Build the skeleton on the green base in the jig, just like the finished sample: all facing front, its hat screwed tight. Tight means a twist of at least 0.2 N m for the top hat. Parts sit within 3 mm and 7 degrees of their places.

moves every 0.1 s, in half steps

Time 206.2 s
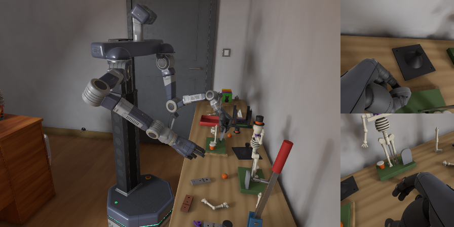C521 R531641497559564548563500423043t515518624i524576625m506576625r490541566l478539559e419567489 L578643561473568432405471509000t515464624i516444625m507455563r490458556l478459551e506630641

hold
hold
L502498504
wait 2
Lt503488496
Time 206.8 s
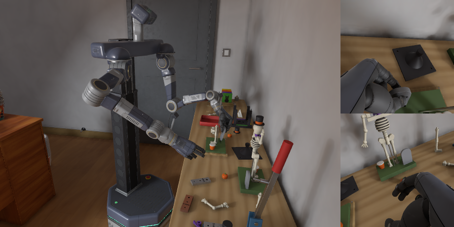C521 R531641497559564548563500423043t515518624i524576625m506576625r490541566l478539559e419567489 L578642562473568432405471509000t515464624i516444625m507455563r490458556l478459551e506630641

L499498503
hold
L498500501499502503500
L497502497499504503500
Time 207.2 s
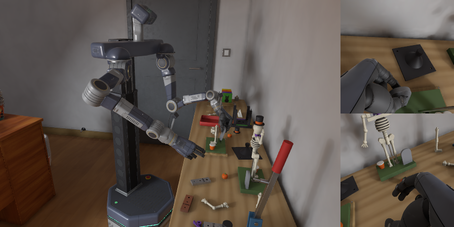C521 R531641497559564548563500423043t515518624i524576625m506576625r490541566l478539559e419567489 L578643562472568432405470510000t516464624i516444625m507455563r490458556l478459551e507630641

L497502499
L498502501
L499504503
L499506503
